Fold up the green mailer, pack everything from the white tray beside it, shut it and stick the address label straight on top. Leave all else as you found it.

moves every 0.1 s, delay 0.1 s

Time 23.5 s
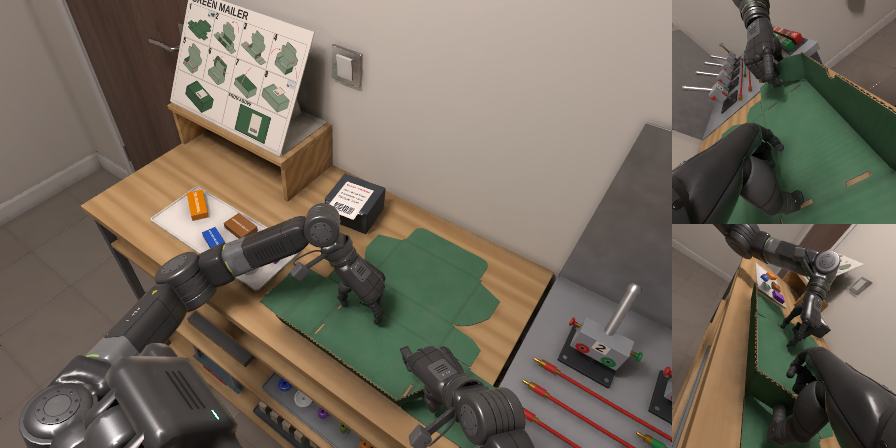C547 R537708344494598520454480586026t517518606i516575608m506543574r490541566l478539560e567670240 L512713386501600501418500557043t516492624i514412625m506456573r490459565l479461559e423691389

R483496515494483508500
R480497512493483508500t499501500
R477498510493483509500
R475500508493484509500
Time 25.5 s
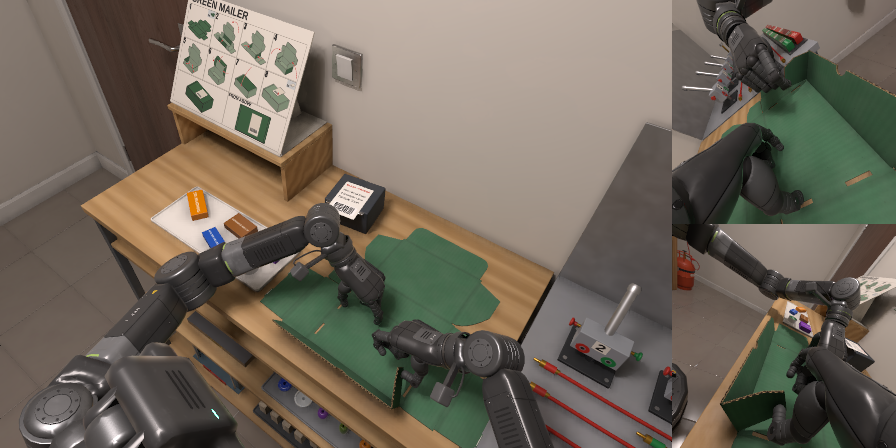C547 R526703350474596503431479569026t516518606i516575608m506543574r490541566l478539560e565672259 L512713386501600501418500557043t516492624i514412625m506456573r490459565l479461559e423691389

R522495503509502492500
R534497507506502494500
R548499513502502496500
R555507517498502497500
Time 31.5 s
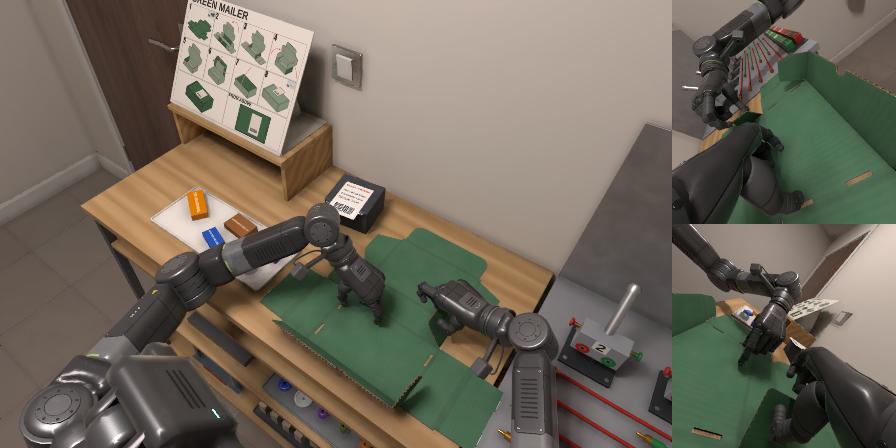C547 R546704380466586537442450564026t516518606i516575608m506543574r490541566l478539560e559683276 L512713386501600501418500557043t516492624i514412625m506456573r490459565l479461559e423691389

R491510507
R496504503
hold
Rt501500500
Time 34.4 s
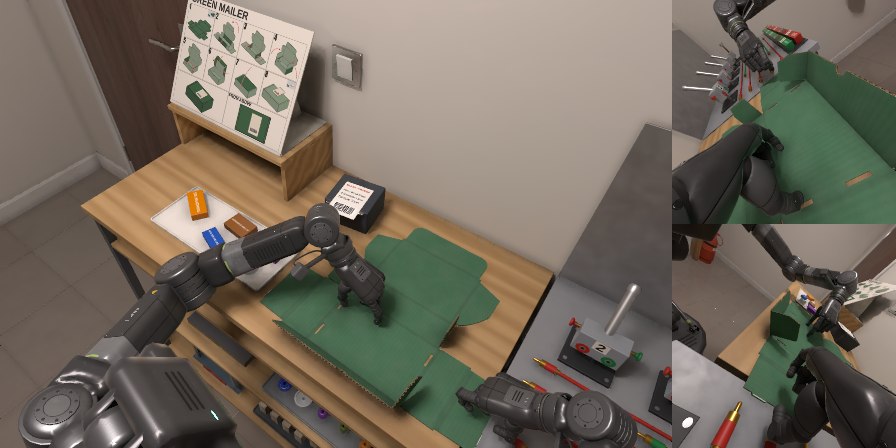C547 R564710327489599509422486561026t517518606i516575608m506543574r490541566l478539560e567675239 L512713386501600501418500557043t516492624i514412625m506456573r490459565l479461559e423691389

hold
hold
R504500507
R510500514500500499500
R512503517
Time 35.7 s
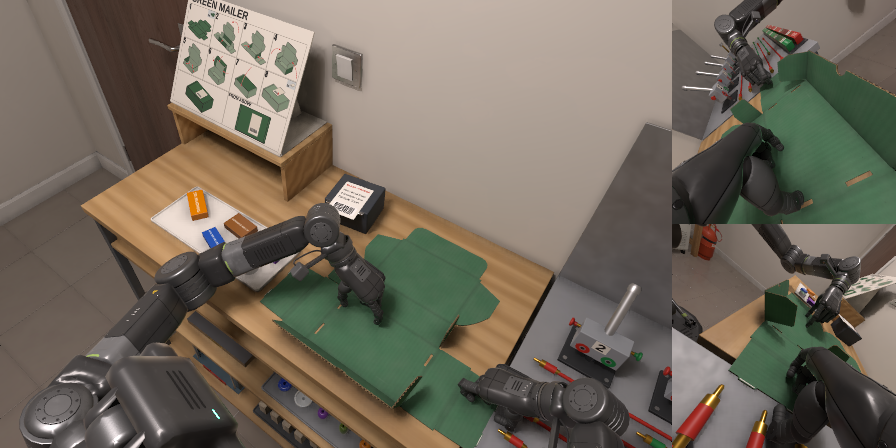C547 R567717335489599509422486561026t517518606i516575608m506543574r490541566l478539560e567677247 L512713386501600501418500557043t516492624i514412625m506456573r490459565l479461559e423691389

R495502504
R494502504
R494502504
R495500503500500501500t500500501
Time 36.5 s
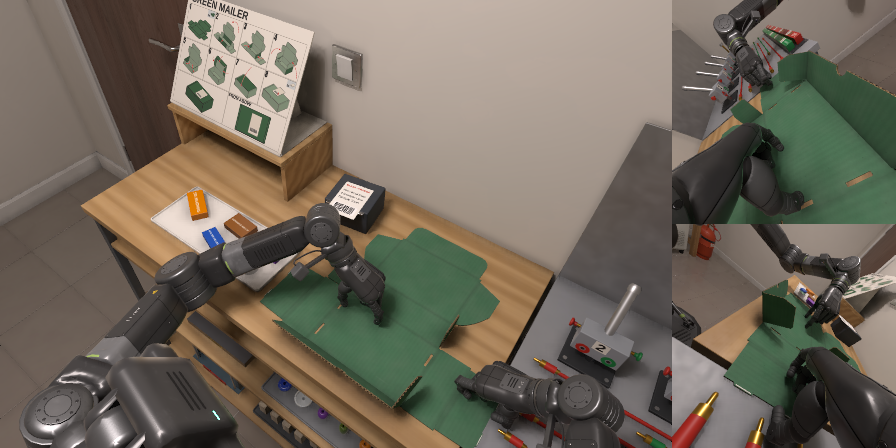C547 R566716336489599509422486561028t517517608i516575608m506543574r490541566l478539560e567677248 L512713386501600501418500557043t516493624i514412625m506456573r490459565l479461559e423691389

R495486503502500503500t499503498
R495485504503500504500t499504498
R493484505503499504500t499505497
R492485506503499504500
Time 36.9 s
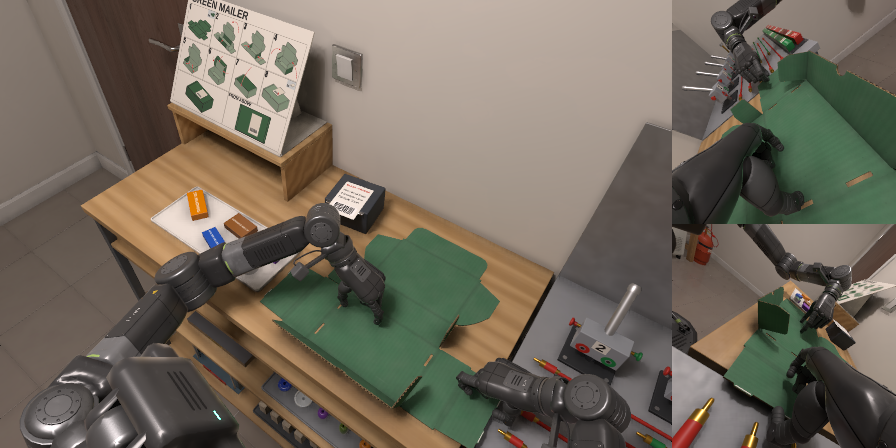C547 R566712336485598512423481561028t517516608i516575608m506543574r490541566l478539560e567677248 L512713386501600501418500557043t516493624i514412625m506456573r490459565l479461559e423691389

R490485507503499504500
R489487508503500504500t499505498e500497502
R488488509503500505500e500497502
R488490510503499505500t499504498
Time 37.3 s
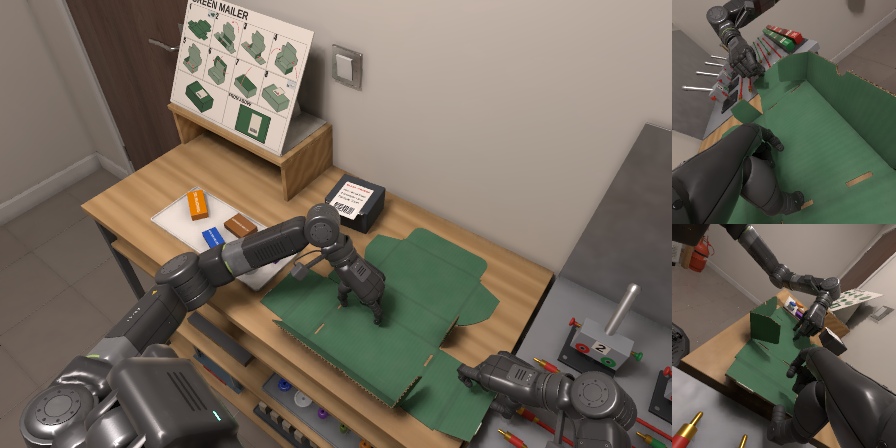C547 R564706337481597516424475560026t517518606i516575608m506543574r490541566l478539560e567676248 L512713386501600501418500557043t516493624i514412625m506456573r490459565l479461559e423691389

R489492509503499504500
R494493505t499502499
R501494499500500501500t499500500
R509502493498500498500t499499501
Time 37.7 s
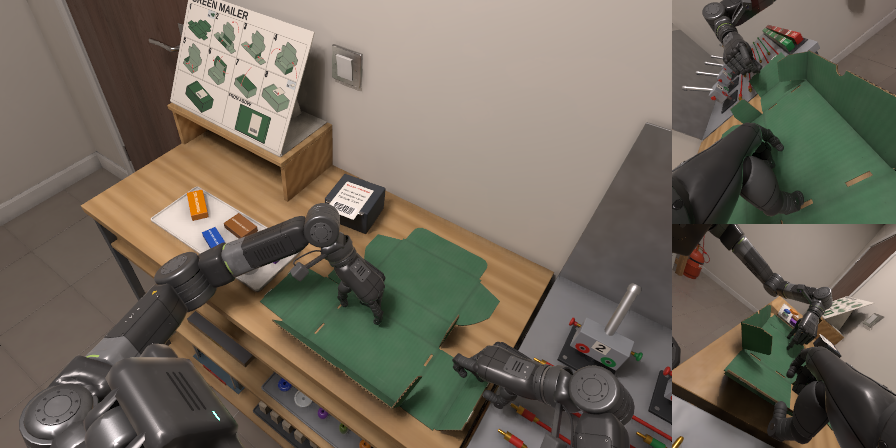C547 R561702340477595519425470559022t517522605i516575608m506543574r490541566l478539560e567675249 L512713386501600501418500557043t516492624i514412625m506456573r490459565l479461559e423691389

R515511488496500495500t500497502
R514522487495500494500
R512527490495500494500
R506530495
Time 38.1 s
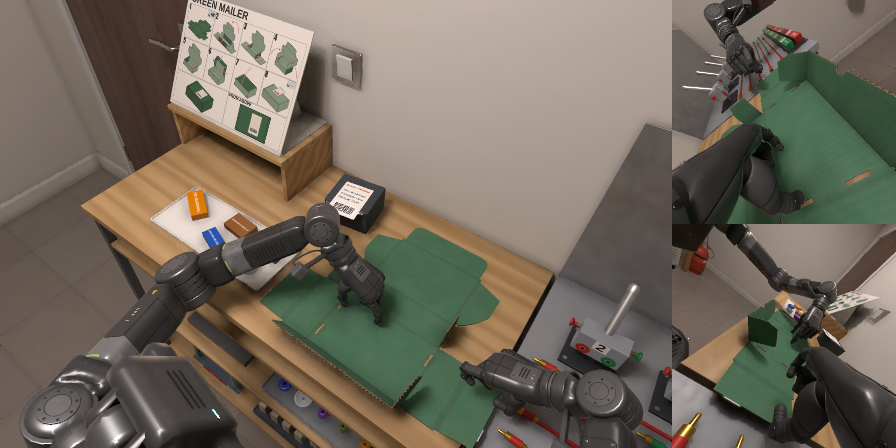C547 R565705336481597515424476560025t516519606i516575608m506543574r490541566l478539560e567676248 L512713386500600501418500557043t516492624i514411625m506456573r490459565l479461559e423691389

R501528499499500499500
R496519503501500502500e499507498
R492506506503500503500
R490495509503500504500
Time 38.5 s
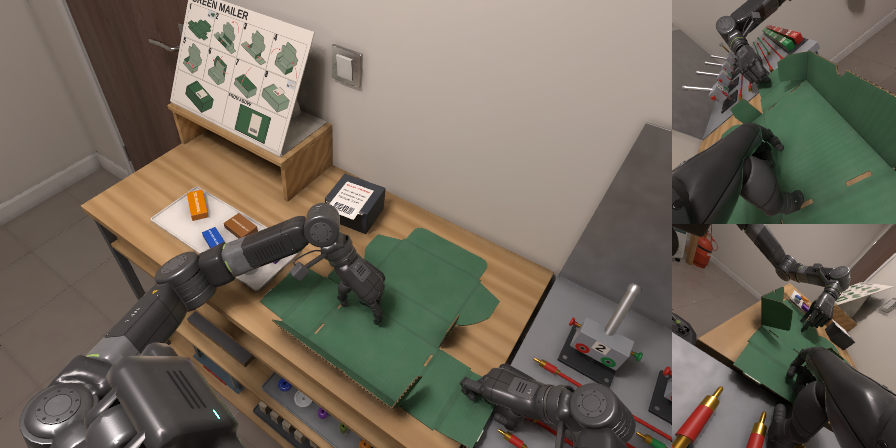C547 R567716335483598513423478560025t516519606i516575608m506543574r490541566l478539560e567679247 L512713386501600501418500557043t516492624i514412625m506456573r490459565l479461559e423691389

R488490508504500505500
R489482506507500509500
R490474503511500513500
R490469502512500515500
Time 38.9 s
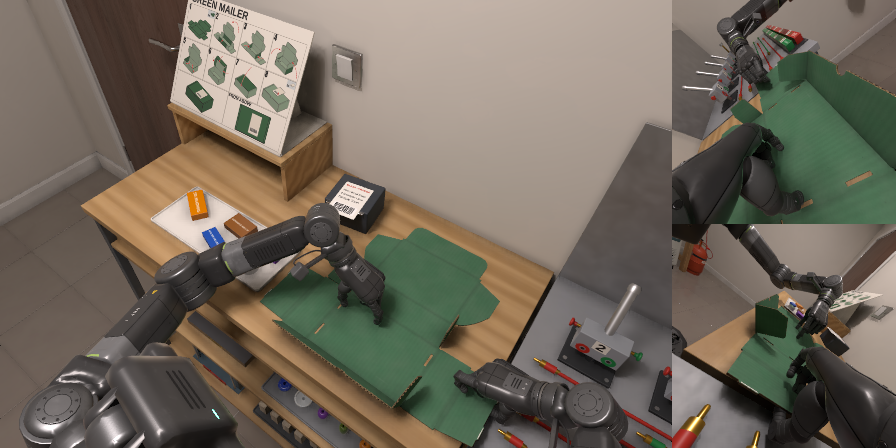C547 R563713338476595519425470559025t516519607i516575608m506543574r490541566l478539560e567680247 L512713386501600501418500557043t516492624i514412625m506456573r490459565l479461559e423691389

R488465502512500515500
R483465503510500512500
R480466505507500510500e499509498
R476469508504500506500t501500500e499508503
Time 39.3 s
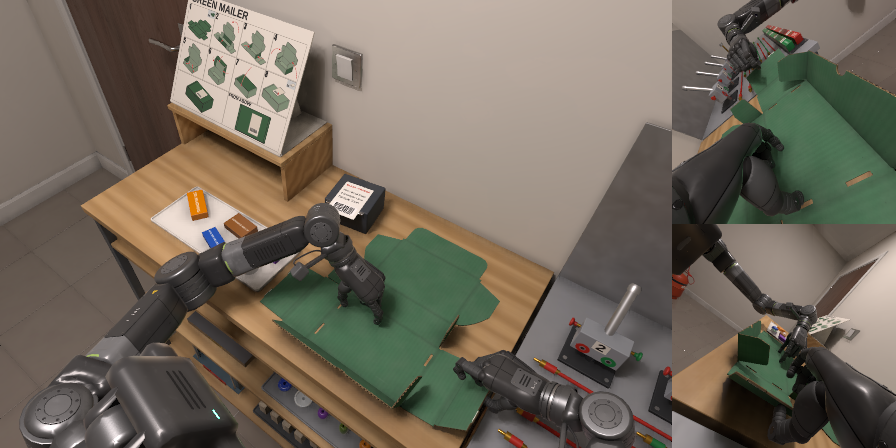C547 R558700339459585533433448553026t516519607i516575608m506543574r490541566l478539560e567682244 L512713386501600501418500557043t516492624i514412625m506456573r490459565l479461559e423691389

R476473510
R482481508
Rt500500499
hold
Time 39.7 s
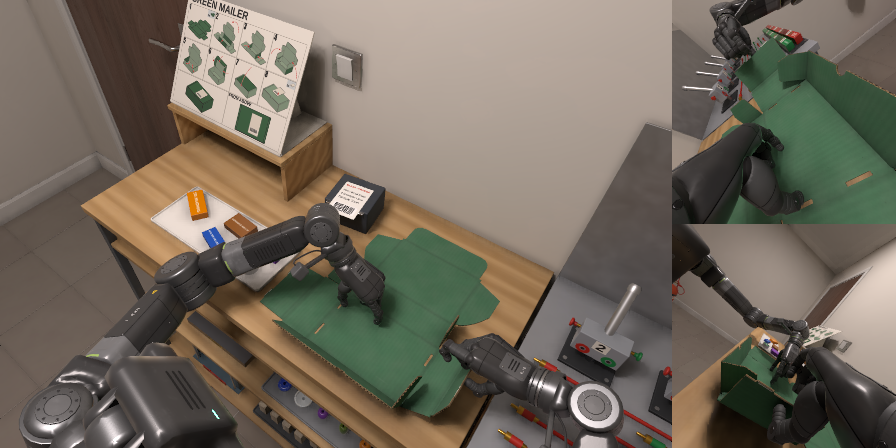C547 R550690342455582535436443551026t517518607i516575608m506543574r490541566l478539560e566684245 L512713386501600501418500557043t516492624i514412625m506456573r490459565l479461559e423691389

hold
Rt501500500
R494496505499500499500t500501500
R484489512498500497500t500501500
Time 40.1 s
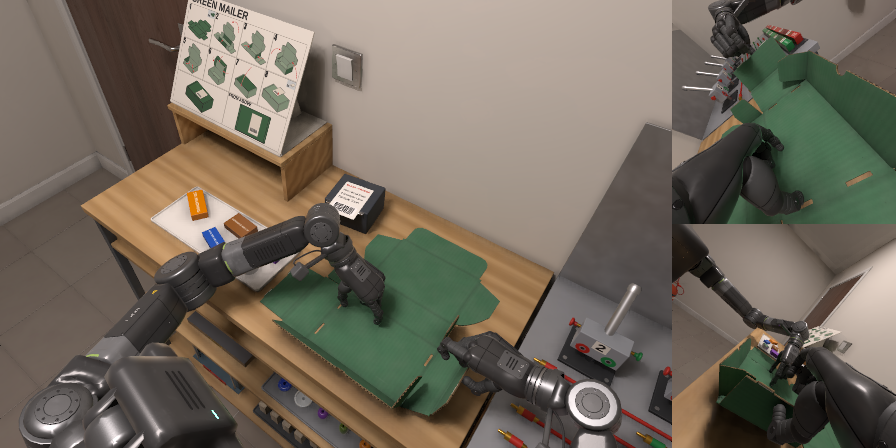C547 R549689342455582536436442551026t517518606i516575608m506543574r490541566l478539560e566684245 L512713386501600501418500557043t516492624i514412625m506456573r490459565l479461559e423691389

R474484520497500496500
R469485524497500496500
R469489525497500496500
R468494526497500496500t499500500e498487523
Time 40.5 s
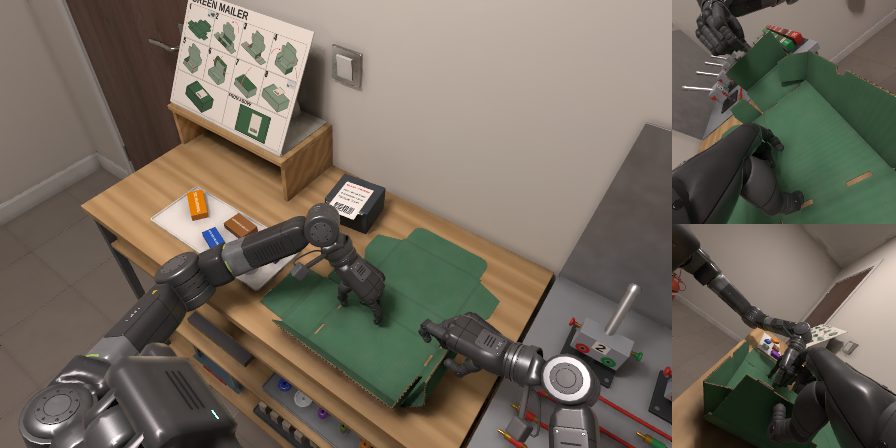C547 R541685349459585532433447553025t517519606i516575608m506543574r490541566l478539560e566681251 L512713386501600501418500557043t516492624i514412625m506456573r490459565l479461559e423691389

R468499526497500496500e497489523
R469503524497500496500
R475505519497500496500
R483505513
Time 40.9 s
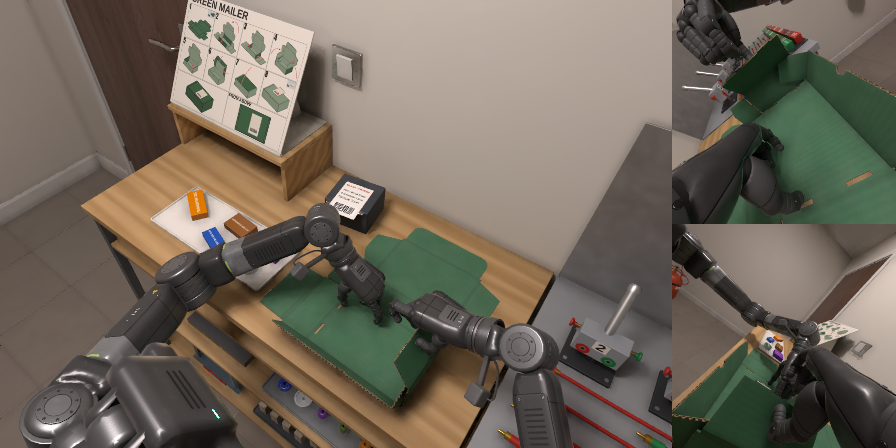C547 R529685358463588529430453555025t516519606i516575608m506543574r490541566l478539560e565677260 L512713386501600501418500557043t516492624i514412625m506456573r490459565l479461559e423691389

R500501500
R522495483
R536493472t500499500e505499475
R536497472e504501475
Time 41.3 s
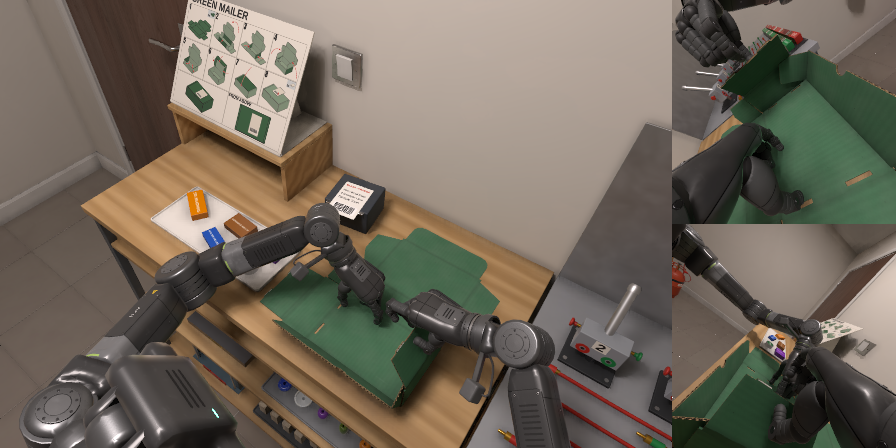C547 R532684356465589528430455555025t516519606i516575608m506543574r490541566l478539560e565677261 L512713386500600501418500557043t516492624i514412625m506456573r490459565l479461559e423691389

R529503477e503502480
R525506480t501500500e502504483
R527505478500502500500e503502480
R534503473499506499500e502502472
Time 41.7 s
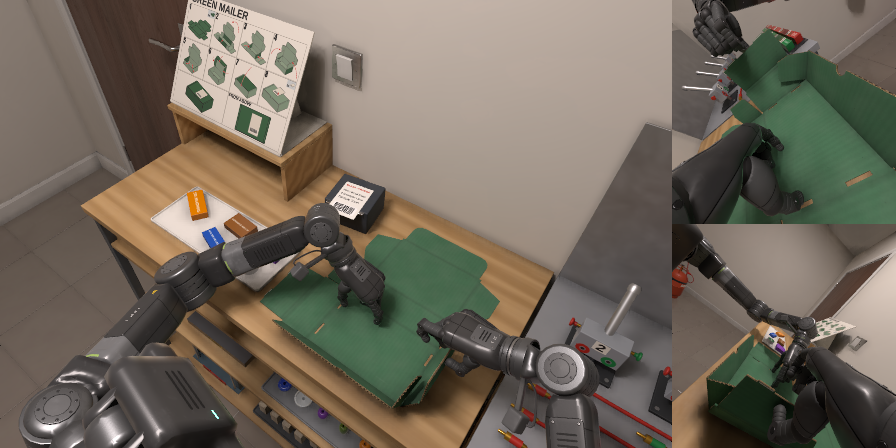C547 R543685347464589528430455555026t516518606i516575608m506543574r490541566l478539560e566677252 L512713386501600501418500557043t516492624i514412625m506456573r490459565l479461559e423691389

R540503468499509499500e502500467
R544501466499510499500e500499466
R543502467499510500500e499500468
R540505469500509501500e498502471
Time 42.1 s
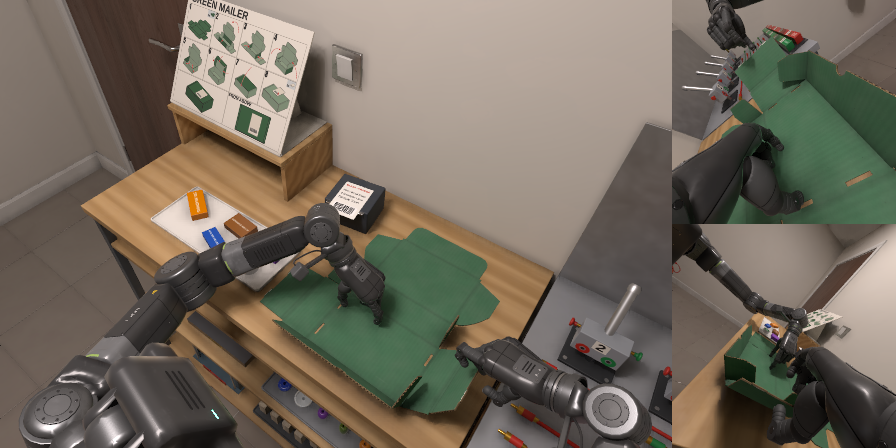C547 R559686335469590531436456563026t517518606i516575608m506543574r490541566l478539560e567677240 L512713386501600501418500557043t516492624i514412625m506456573r490459565l479461559e423691389

R529506477501507501500
R516504488
hold
hold
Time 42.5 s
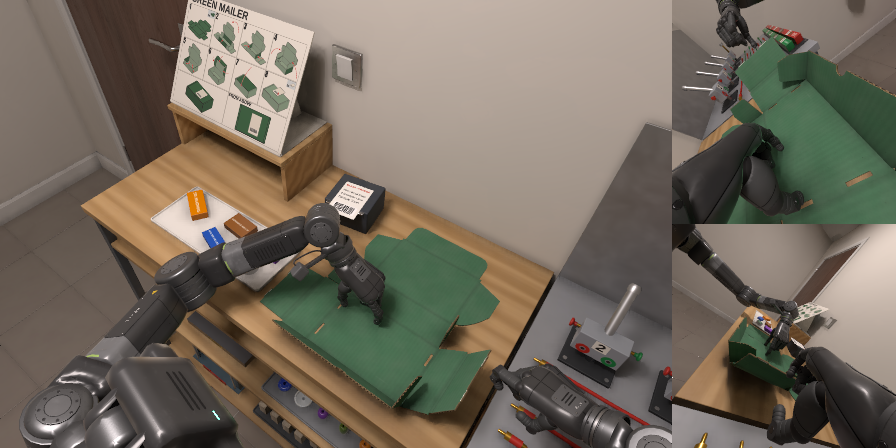C547 R569688327470589535442454567026t517518606i516575608m506543574r490541566l478539560e566678232 L512713386501600501418500557043t516492624i514412625m506456573r490459565l479461559e423691389

hold
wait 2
Rt500499504i500504506m500500504
Rt502492512i501513514m499502520
Rt499481517i504523516m498522542
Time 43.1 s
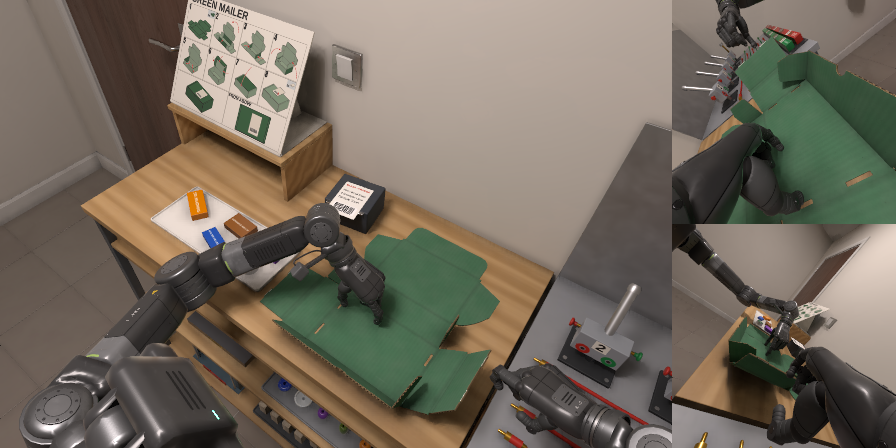C547 R569688327470589534442454567027t517518607i516576609m506543575r490541566l478539560e566678232 L512713386501600501418500557043t516492624i514412625m506456573r490459565l479461559e423691389

Rt497474512i506524509m500555544
Rt499479505i505513503m501554528
Rt500488500i504504501m502540509
Rt500495499i502502500m501518500
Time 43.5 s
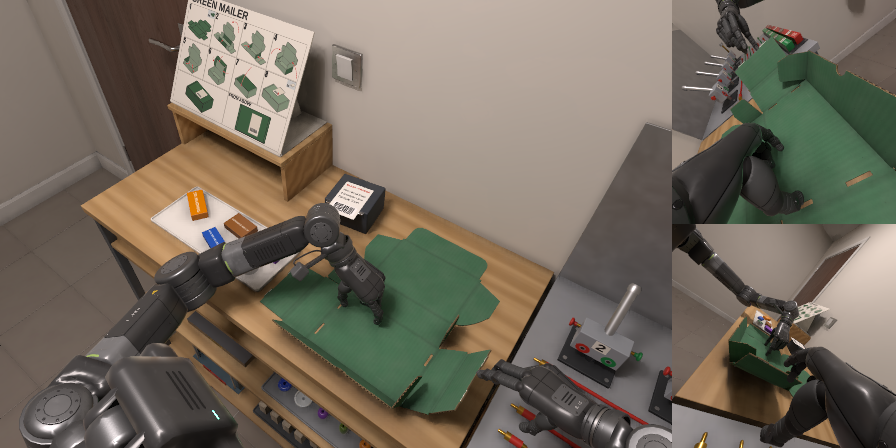C547 R569688327470589534442454567089t515492624i521603624m505589625r490541566l478539560e566678232 L512713386501600501418500557043t516492624i514412625m506456573r490459565l479461559e423691389

Ri501502499
R497498502500500499500t499504501i501496500m500498499 L497512501t499501500i501501500
R489491512500501492500t499509501i500489501m500490500 L496497501t499491500i501511500m500500499r500500499l500500499
R479483524500502484500t499511501i500485501m500488500 L494479500500499501500t500479498i502522498m500500497r500500497l500500497
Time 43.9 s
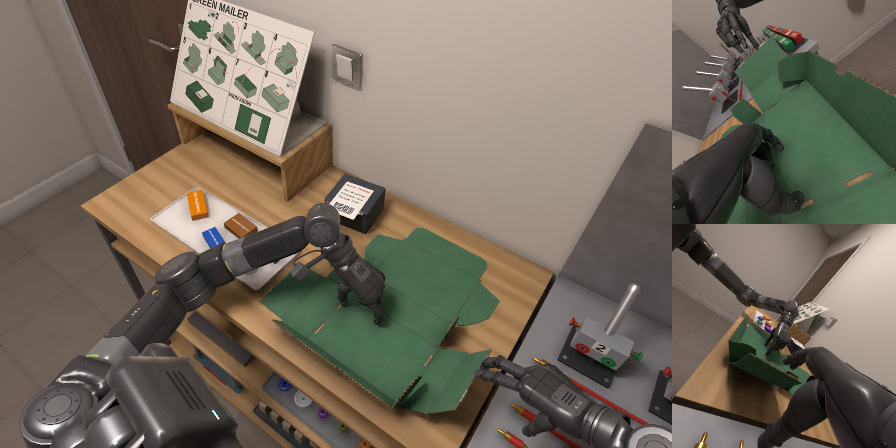C547 R569688327470589534442455567096t516489623i523603624m506605625r490541566l478539560e566678232 L512713386500600501418500557043t516492624i514412625m506456573r490459565l479461559e423691389

R472477531500502479500t500513500i500487500m500488500 L483465498500494498500t501471495i503532496
R469477532500502478500t500511500i500496500m500490500 L470457494501488496500m500500497r500500497l501499498
R467481533500503478500t500505500i500497500m500495500e500477525 L458464492501483495500t501490497i501509497m500500497r500500497l501499498e452492511
R464489536499503478500t500503500i500498500m500499500e499477529 L454471491502481494500t499527499i498476494m500500505r500501504l500501504
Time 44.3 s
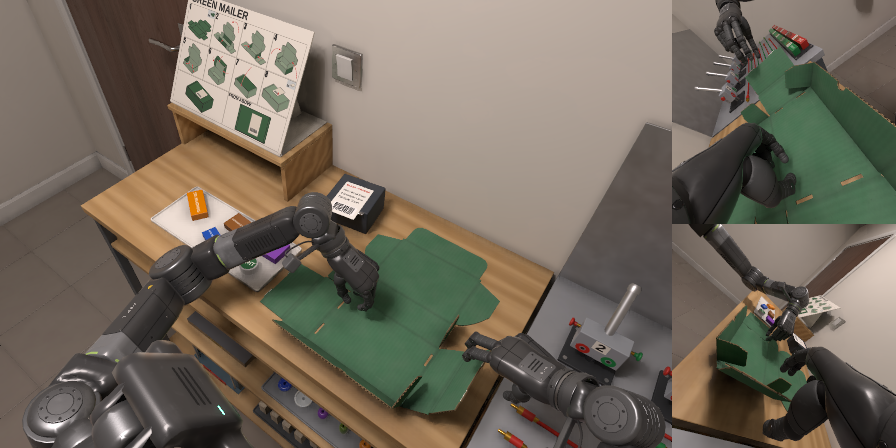C547 R562682338492594535434469569070t515504624i523588625m506590625r490541566l478539560e567673237 L507703386502600501414501551003t516466620i517440621m507456570r490459562l479460556e418688391

R462503537500502481500t500508500i500494500m500497500r500500498l501500499e498483530 L455480490501480494500t499525494i499479487
R460519538500501485500t500502500i500499500m500499500r500499500l501500500e498493532 L458486487501480494500t499515487i499487488r500500505l500501504
R461531536500501489500i500501500m500499500e497499531 L462494484501480494500t501499487i500497493
R472527525t500497500r500500501 L474499487501486495500t500498492i500502498
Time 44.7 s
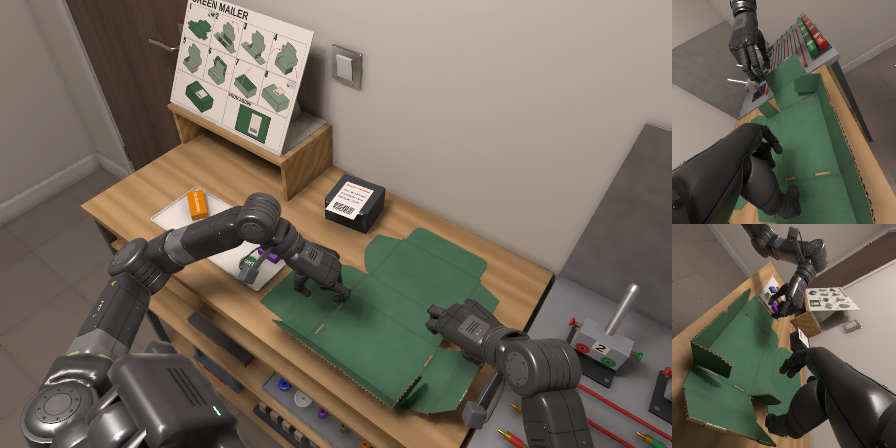C547 R549681351517593534431487571060t515510624i523584625m506587625r490540565l479539559e566666248 L491694382509599505404507527031t516486614i516423609m507456574r490460565l478461559e397686394

R486514511 L488501492500493498500t500497497i501504499
R497504501501500500500 Lt500499499i500502499
Lt500499500
Li500499500
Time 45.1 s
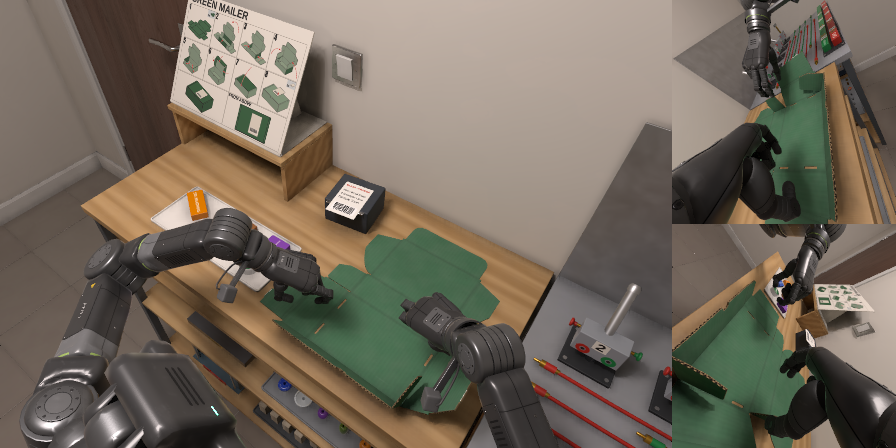C547 R541688358522591534431491572064t515507624i523586625m506587625r490540566l479539560e566666254 L484694379512599507402511515026t516482606i517426607m507456575r490460566l479461559e389686393

hold
R498500500 L498499499
R495505504500500499500 L495500497500497499500
R489512509500500498500 L490501493500494498500
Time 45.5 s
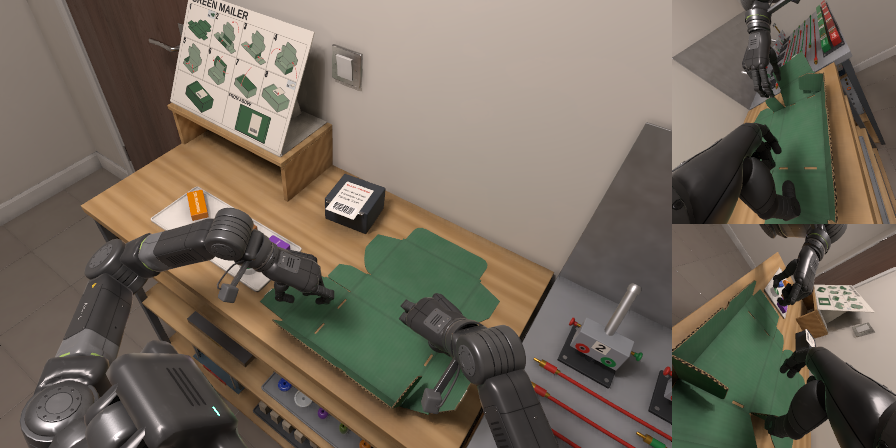C547 R541689358522591534431490571064t515507624i523586625m506587625r490540566l479539560e566666253 L484693378512599507402511515026t516482607i517425607m507456575r490460566l479461559e389686393

R479524517500501496500 L483507487501488496500
R472534523500501495500 L477513480501484494500
R476540519 L474518475502481494500
R487539510e498514511 L475517475501481494500
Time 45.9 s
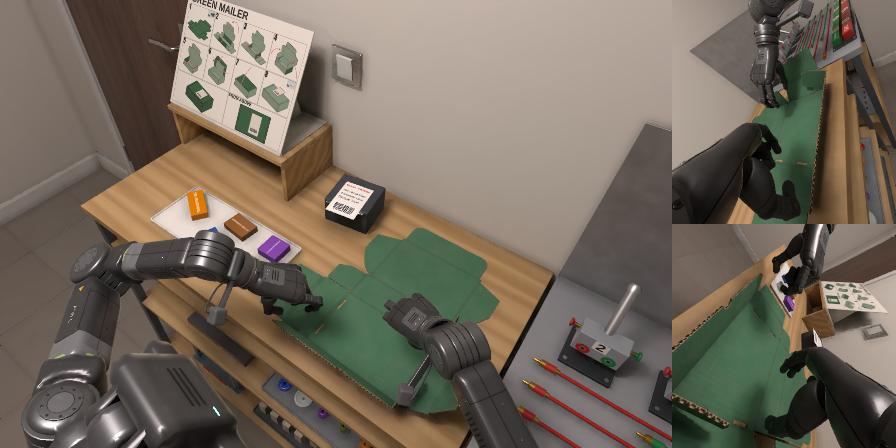C547 R534698365527590533431494572064t515507624i523586625m506587625r490540566l479539560e565668260 L478697373516598510401516499026t516482607i517425607m507456575r490460566l479461559e381687392

R496535502e500514502 L484511483501487496500
R500530500e501513499 L493505491
R501524500
R502519500
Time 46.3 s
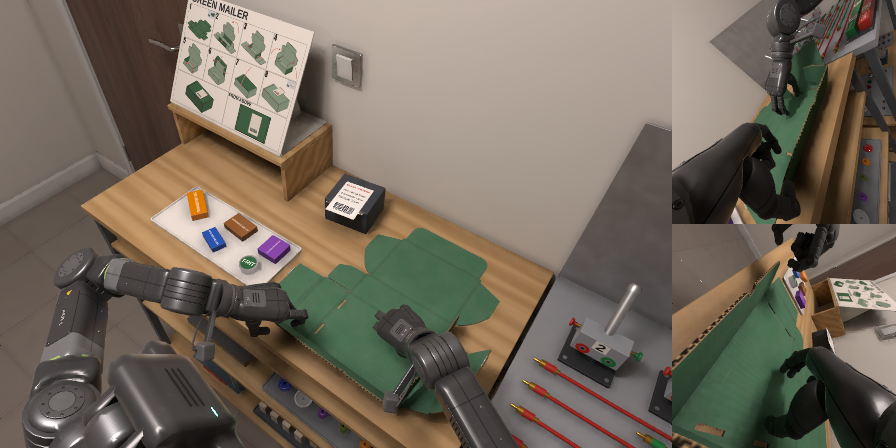C547 R532711367528590534431494572064t515507624i523586625m506587625r490540566l479539560e564673262 L472701368519597514404521484026t516482607i517425607m507456575r490460566l479461559e374688389

R501512500
Rt503501500
R502512500
Rt505501501i502501500
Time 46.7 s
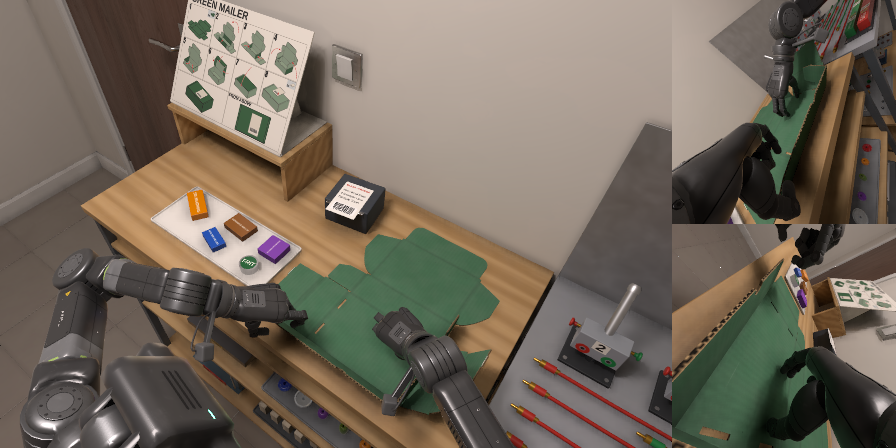C547 R532712367528590535431494572065t512506624i522585625m506587625r490540566l479539560e564674262 L472701368519597514403521485026t516482607i517425607m507456575r490460566l479461559e374688389

Rt506502501i502502500
hold
Rt507502501i502502501
Rt508502501i503502501 L502499501
Rt508503501
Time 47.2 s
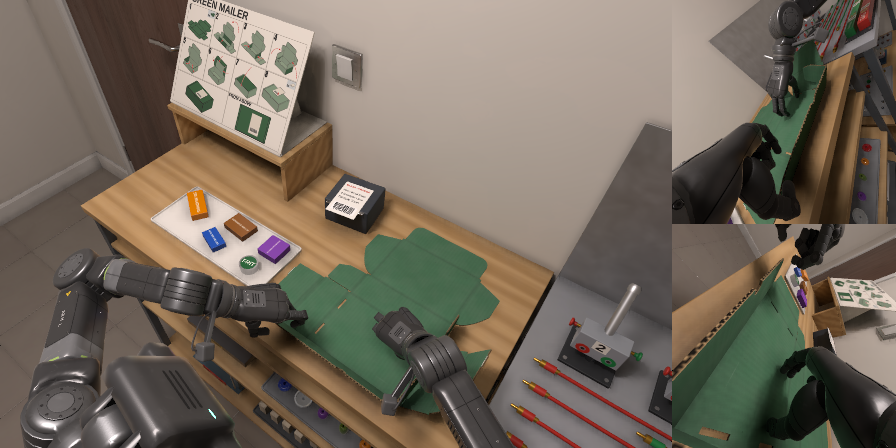C547 R532712367528589535431494572065t512506624i523585625m506587625r490540566l479539560e564674262 L472701368519597514403521485026t516482607i517425607m507456575r490460566l479461559e374689390

Rt508503501i503503500
Rt508503501
Rt509503501
hold
L502507502
Rt509503500i502503500 L505519507
